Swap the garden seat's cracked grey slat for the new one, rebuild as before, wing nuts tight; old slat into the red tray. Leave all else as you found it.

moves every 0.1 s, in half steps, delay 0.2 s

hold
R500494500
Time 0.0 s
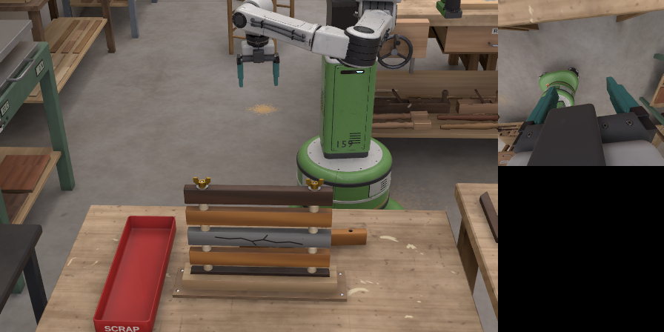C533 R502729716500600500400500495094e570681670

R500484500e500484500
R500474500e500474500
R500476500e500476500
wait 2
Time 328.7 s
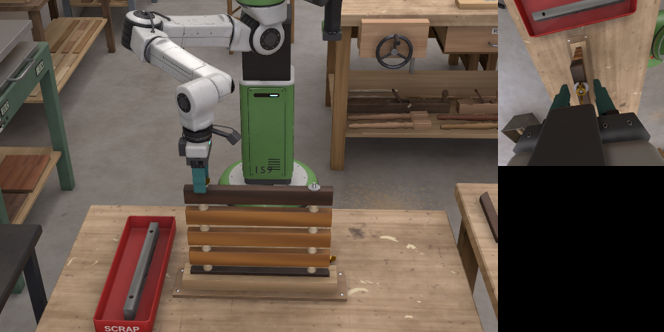C533 R468735589499600500476500597047e427667664

R501498498500396500500
R500500500500396500500e497516498
R500500500500396500500
R500498500500394500500e498512499
R500500500500394500500
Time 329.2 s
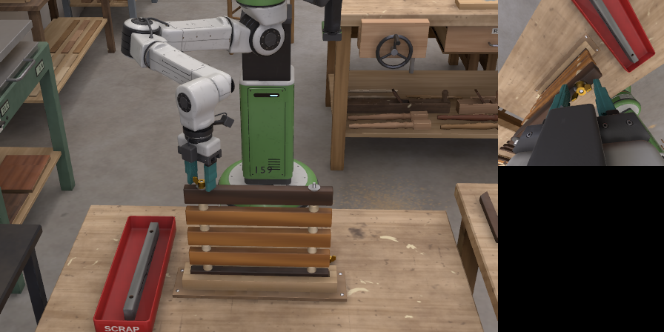C533 R467735588500600500410500543047e426671664

R500500500500396500500e498512499
R500500500500396500500
R500500500500394500500e500506500
R499500502500394500500
R499498502499396502500
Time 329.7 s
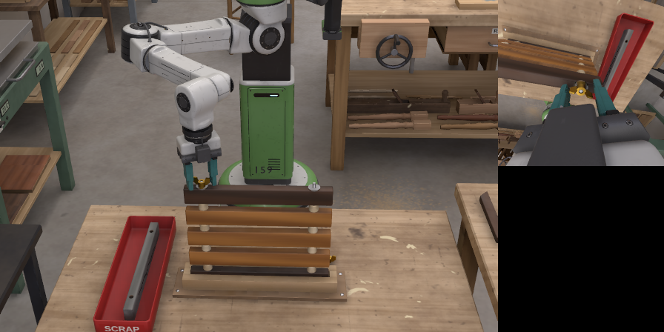C533 R467735588501600500420500440047e426675664

R502498501500396500500e499512497
R502500501500396500500
R500500500500396500500e500504500
R500500500500394500500
R500498500500394500500
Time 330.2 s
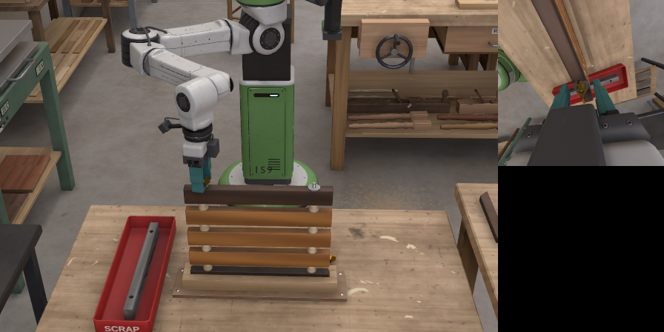C533 R467735588501600500505500400047e425678664

R500498500500396500500e501506498
R500500500500396500500
R502500501500394500500e499504502
R502500501500394500500
R500498500500396500500e501504498
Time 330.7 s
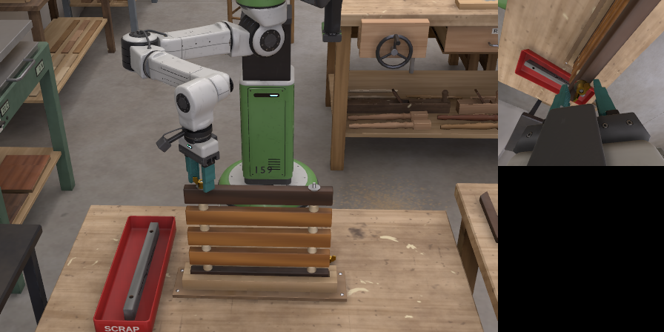C533 R467735588500600501586500449047e426680663

R500500500498396499500
R500500500498394499500e497508501
R500500500500394500500
R500500500500420500500
R501502503500462500500
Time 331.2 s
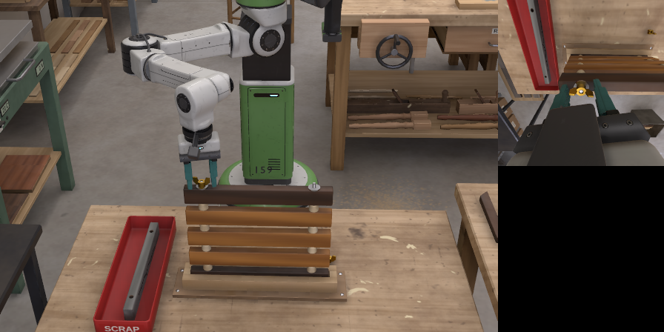C533 R467735588500600500594500535047e426682663

hold
R500498500
R498500499500500500460
R500498500500500500460
R500498500500500500460
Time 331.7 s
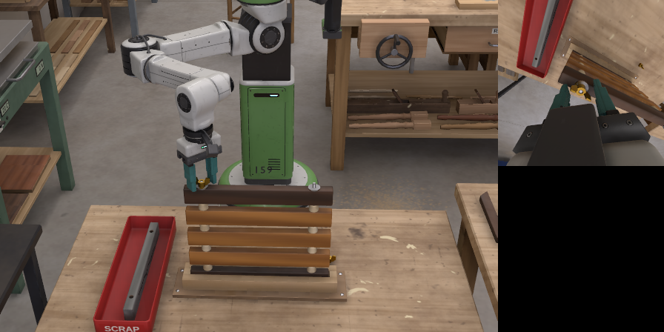C533 R467735588500600500581500558047e425683663

hold
R500500500
R500500500500500500460
R500500500500500500467
hold
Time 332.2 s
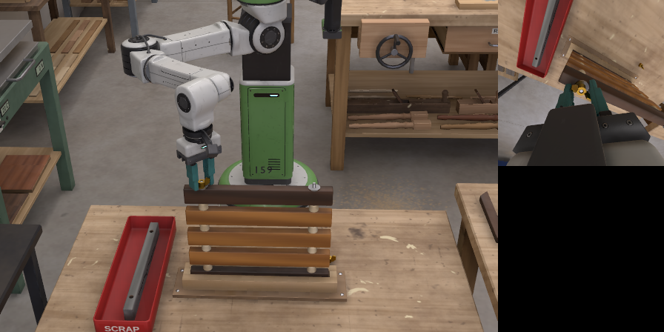C533 R467735588500600500581500559024e425683663

hold
hold
R500500500500522500500
R500500500500564500500e502490501
R500500500500592500500
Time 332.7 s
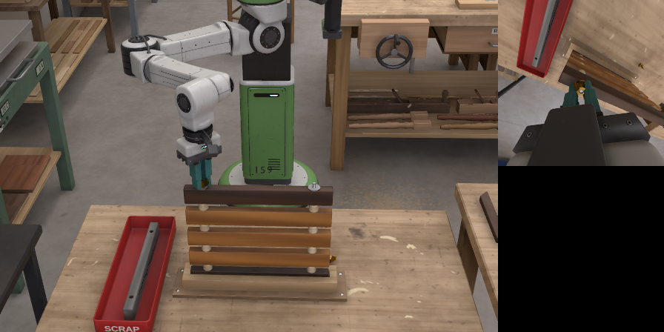C533 R467735588500600500588500548016e425683663

R499500502500600500500
R499500502500602500500e498490503
R500500500500602500500
R500500500500602500500
R500500500500602500500e501494498
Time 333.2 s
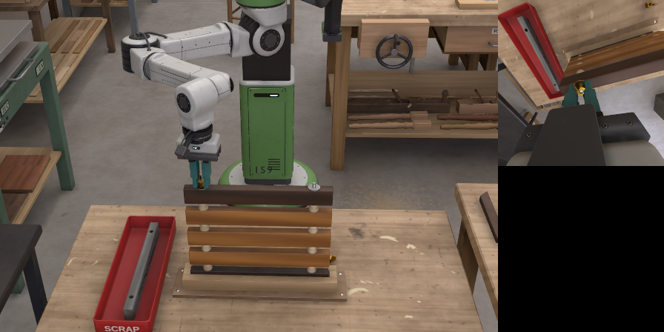C533 R467735588500600500590500457016e425680663

R500500500500602500500
R500500500500602500500e501486503
R500500500500602500500
R500500500500602500500
R500500500500602500500e499490502
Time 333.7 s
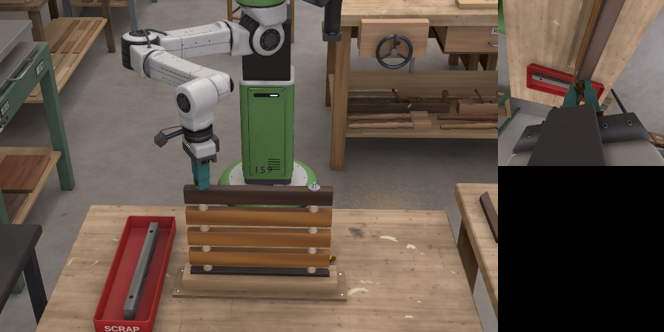C533 R467735588500600500527500404016e426678664

R500500500500602500500
R500500500500604500500e500490500
R499500502500606500500
R499500502500584500500e501488503
R500500500500544500500
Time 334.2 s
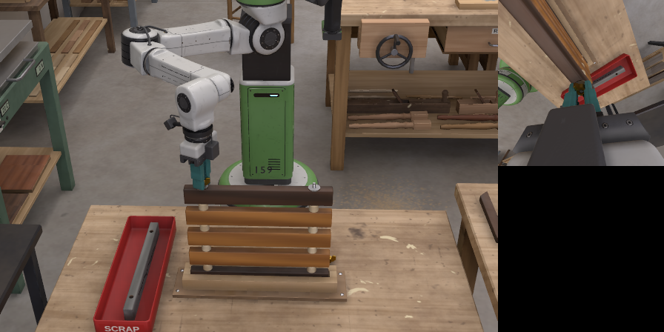C533 R467735588500600500433500426016e426676664

hold
hold
hold
R500500500500506500531
hold
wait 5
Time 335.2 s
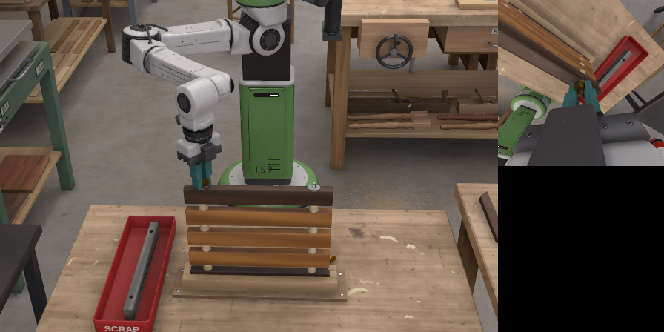C533 R467735588500600500426500432016e426675664

hold
hold
hold
hold
hold
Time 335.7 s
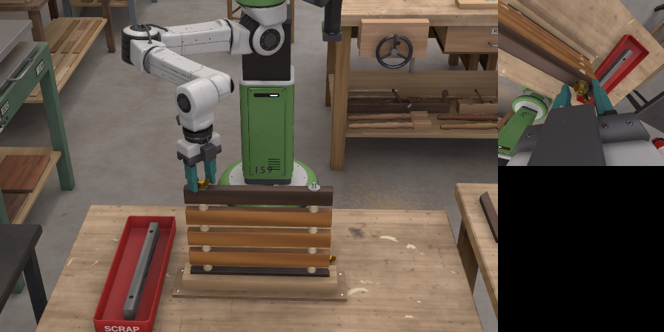C533 R467735588500600500425500434047e426675664

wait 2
R500482500
R501462503
R505442507
R509434517
R523448536500496500500e495464520
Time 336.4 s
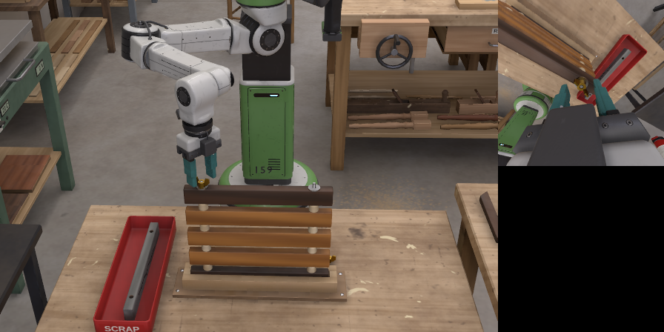C533 R468728589500600500425500434047e426671664

R538470558500494500496e490470529
R551490575500492500500e487484532
R560506580501490498500e487496527
R569524574501490498500
R575542563501490498500
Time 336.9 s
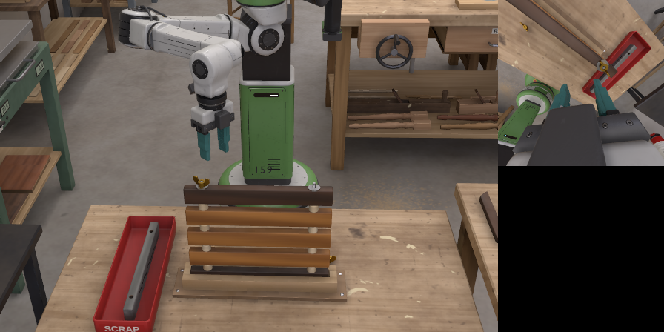C533 R481722607500600499429499429046e424665671

R576558541500490500500
R575570522500490500500
R572580507503490499500e526540441
R568584497501490498500e532542440
R567584495500490500500e535554439
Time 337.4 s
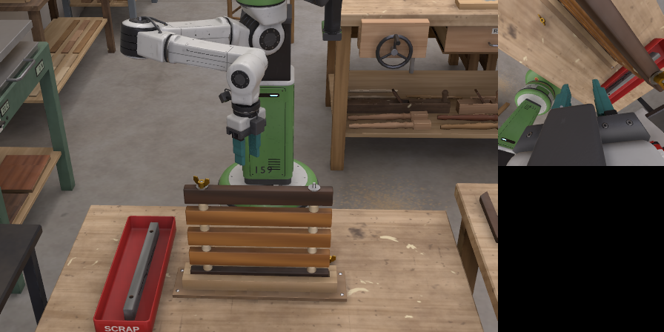C533 R499738614500600500436500423043e427673662

R566582496500490500500e541558440
R567582495498490499500e541558445
R566582494498490499500
R565582495500490500500
R566586496500490500500
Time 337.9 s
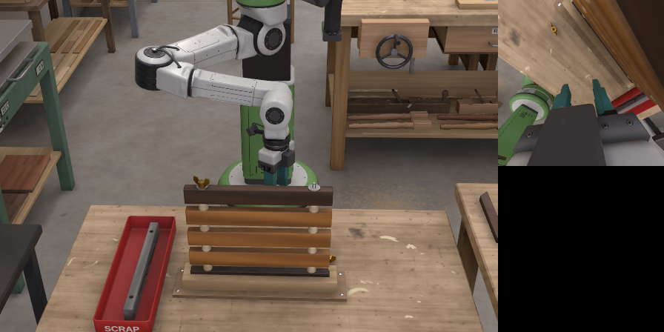C533 R519763613500600500444500417043e438688647

R567582495498490499500
R567582495498490499500e561554461
R566582496500490500500
R565582495500490500500
R563578494498490499500
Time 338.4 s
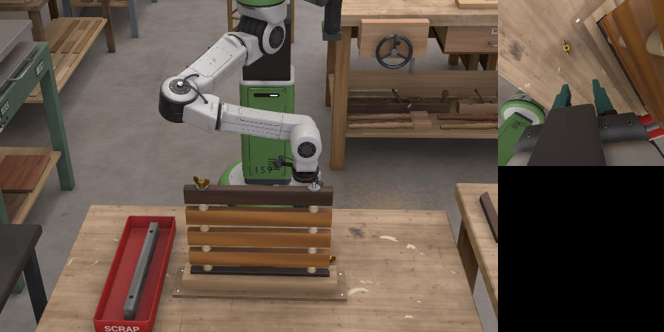C533 R537786612500600500452500412043e455704635

R559572494498492499500
R543554497498494499500
R529534498500496500500e530518492
R513516498500498500500e515504495
hold
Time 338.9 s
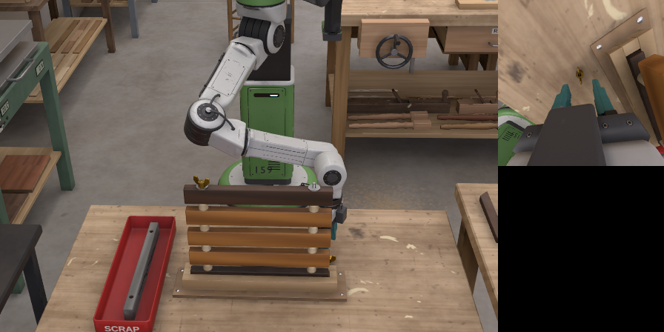C533 R548801611500600500457500410043e469716631

hold
hold
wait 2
R500512500500502500500
R499528502500504500500
R499544502500504500500
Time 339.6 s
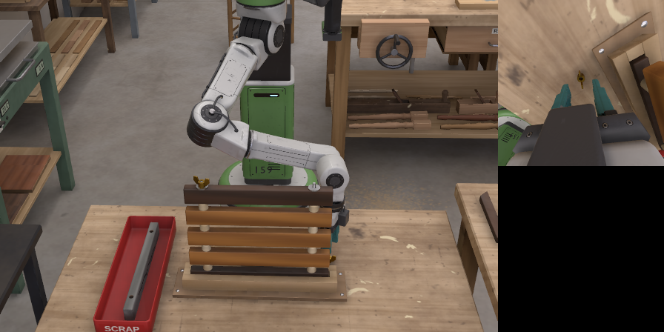C533 R549801611500600500458500409043e470717631

R500550500500504500500
R500542500
R500526500
R499514502
hold
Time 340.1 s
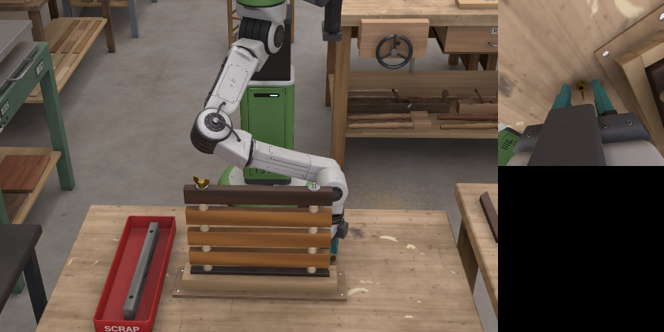C533 R549813611500600500455500411043e472723633

hold
R500498500498500499460
R500498500500500500460
R500498500500500500460
hold
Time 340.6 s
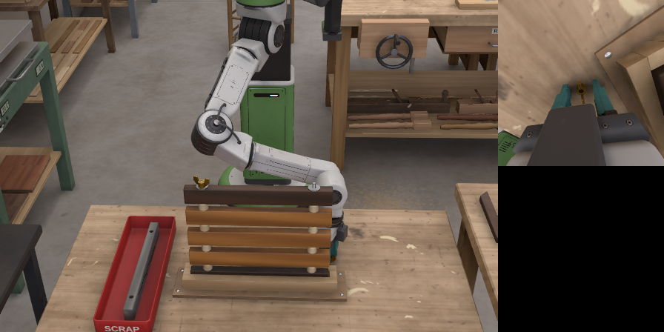C533 R549814611500600500455500411043e472724634

hold
hold
hold
hold
R500500500500500500460
hold
